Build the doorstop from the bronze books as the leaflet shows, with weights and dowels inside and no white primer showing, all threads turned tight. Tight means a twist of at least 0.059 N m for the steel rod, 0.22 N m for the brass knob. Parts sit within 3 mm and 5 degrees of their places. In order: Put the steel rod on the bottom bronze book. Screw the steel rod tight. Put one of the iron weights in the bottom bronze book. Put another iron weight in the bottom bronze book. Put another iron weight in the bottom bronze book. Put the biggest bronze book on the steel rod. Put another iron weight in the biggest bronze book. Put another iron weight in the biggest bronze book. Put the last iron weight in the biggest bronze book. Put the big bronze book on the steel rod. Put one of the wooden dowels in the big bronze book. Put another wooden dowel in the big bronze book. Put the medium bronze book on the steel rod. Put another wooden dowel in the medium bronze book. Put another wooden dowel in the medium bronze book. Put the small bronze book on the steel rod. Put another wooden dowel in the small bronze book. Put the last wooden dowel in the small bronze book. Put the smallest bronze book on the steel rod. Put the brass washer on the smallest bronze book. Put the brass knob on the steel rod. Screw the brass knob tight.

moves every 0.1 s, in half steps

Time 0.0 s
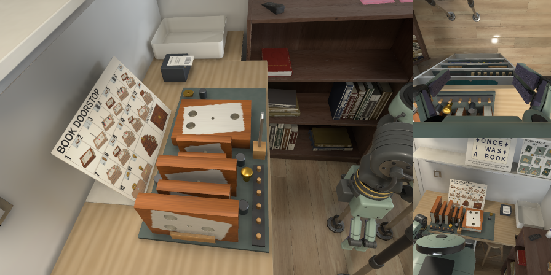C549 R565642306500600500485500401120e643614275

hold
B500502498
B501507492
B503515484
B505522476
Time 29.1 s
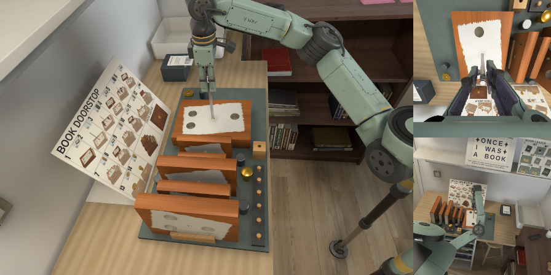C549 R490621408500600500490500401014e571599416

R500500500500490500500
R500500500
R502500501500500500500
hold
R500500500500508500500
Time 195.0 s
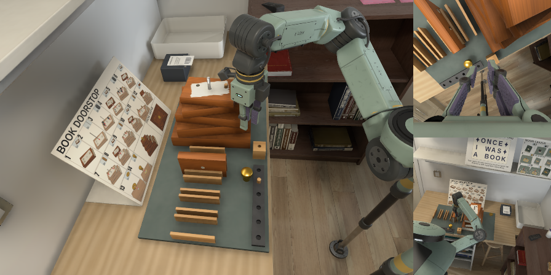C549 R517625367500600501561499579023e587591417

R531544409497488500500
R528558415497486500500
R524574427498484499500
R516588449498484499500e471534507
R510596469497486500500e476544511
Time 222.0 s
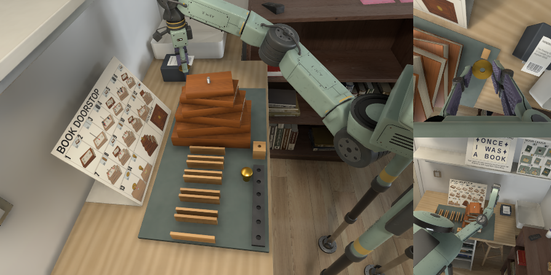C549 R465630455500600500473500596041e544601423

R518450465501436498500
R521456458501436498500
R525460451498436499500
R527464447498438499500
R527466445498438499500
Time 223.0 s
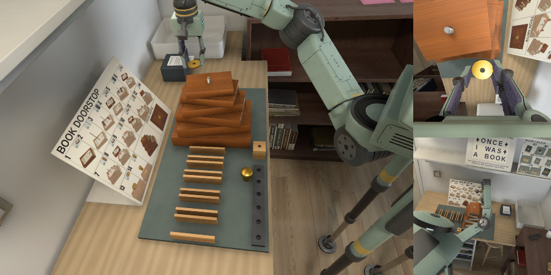C549 R479610427500600501401500510041e559590426

R524476452498440499500e521480496
R523480456498438499500e518484497
R520488460498440499500e516490500
R519496464500446500500e513498503
R513506475500460500500e508506506
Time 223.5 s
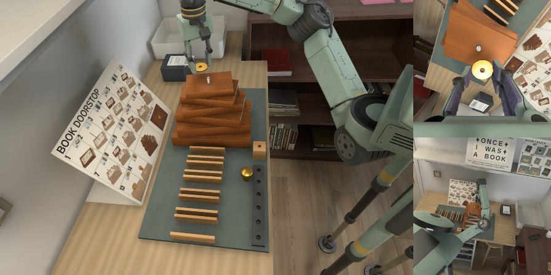C549 R485607416499600501409500458041e565586426

R508512484498470499500
R502512494498484499500
R501510498500492500500
R500504500500496500500
R500502500
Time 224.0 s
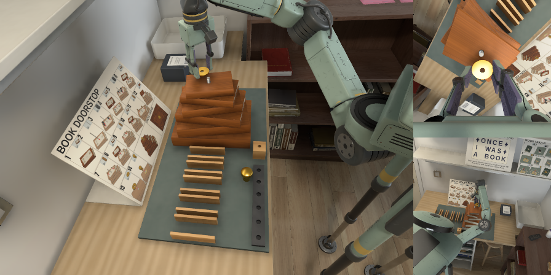C549 R485609414500600500415500447041e565589427

hold
hold
hold
R511500486
R521500471
R522502469
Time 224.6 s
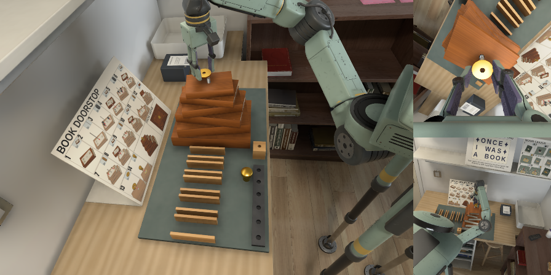C549 R488609412500600500415500448041e567589428

R517504475
R510510488
R503514497
R500520500
R500522500500498500513
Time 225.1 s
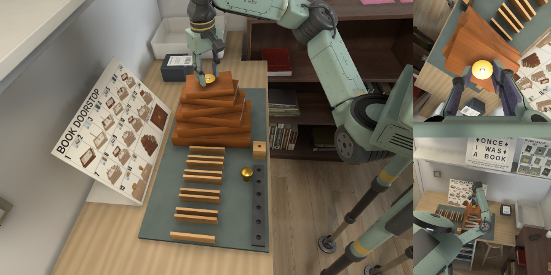C549 R490612408500600500415500448041e569590429

R500514500
R500504500500500500500
hold
hold
hold
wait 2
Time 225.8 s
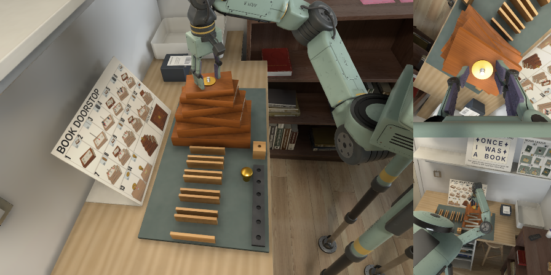C549 R490614408500600500415500447054e569591430

R500480500500498500500
R504458493500496500497
R516454461500488500500
R530470429500478500500
R539496408500476500500
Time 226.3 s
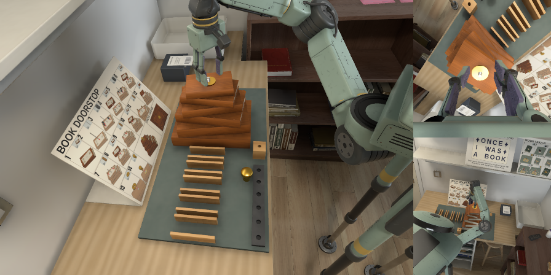C549 R493606400500600500420500439051e569587427

R541518402500478500500e508494499
R544528399500478500500
R544530399498480499500
R542532398498480499500
R542534398498480499500
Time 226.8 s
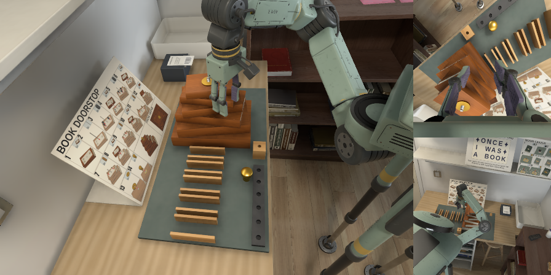C549 R504613374499600501434500425051e569586427

R541544402498480499500
R538556409498478499500e475502493
R528576430498476499500e474514500
R521594452498476499500e474532510
R511608473497478497500e476544517
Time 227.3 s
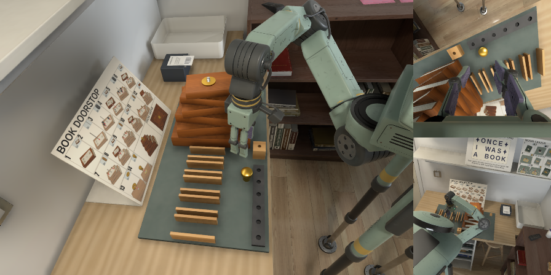C549 R513630353500600501451501413051e562589426

R503608490496480499500
R500590497497484500500
R501568498499488502500
R500544500500492500500
R500524500500496500500
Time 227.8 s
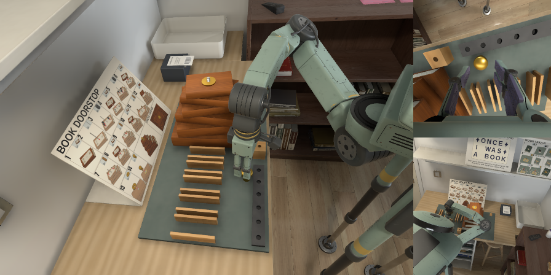C549 R513652352500600500463500407051e558599430

R500512500
hold
R500502500
R500500500500498500500
hold
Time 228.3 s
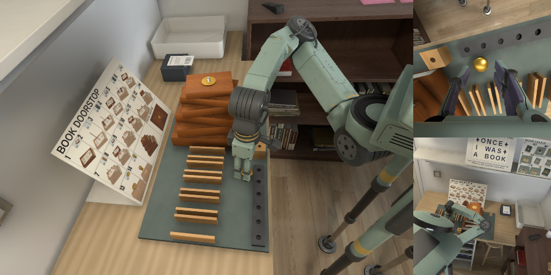C549 R513654351500600500464500407051e558600430

R500500500
hold
hold
hold
R501500498
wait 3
R503514503
R507526504
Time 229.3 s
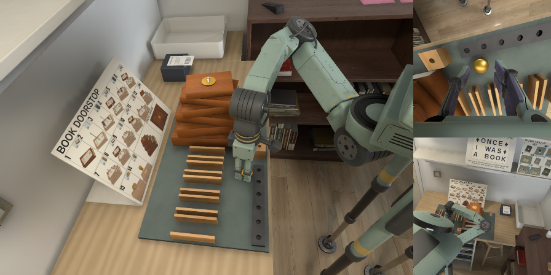C549 R514656352500600500464500407051e558601430

R506532502
R502528501
R500528500
R500528500
R500526500
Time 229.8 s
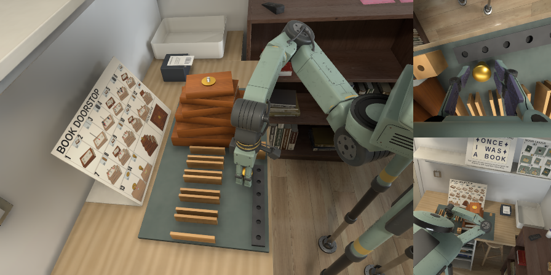C549 R515663352500600500464500407051e557604431

R500524500
R500516500
hold
hold
R500500500500500500460
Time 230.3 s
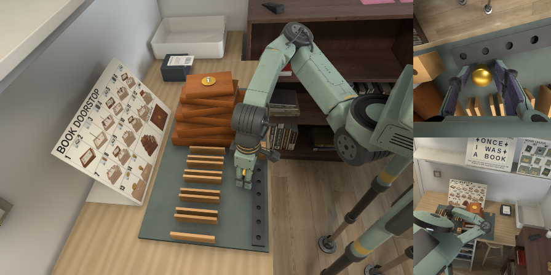C549 R515666352500600500464500407051e557605432

R500500500500500500460
R500500500500500500460
R500500500500500500460
R500500500500500500464
hold
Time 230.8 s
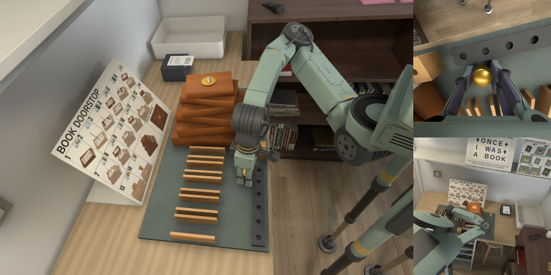C549 R515666352500600500464500407034e557605432

hold
hold
hold
hold
R500478500
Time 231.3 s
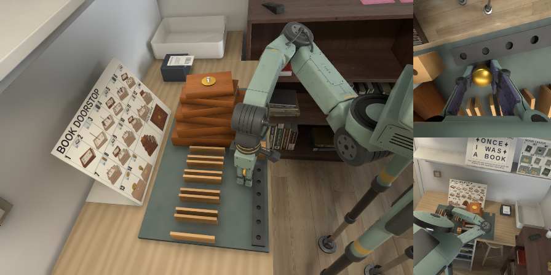C549 R515666352500600500464500407033e557605432

R500454500500498500500
R500428500500494500500
R500408500500490500500
R497396503500488500500
R495396509501488498500e506464487
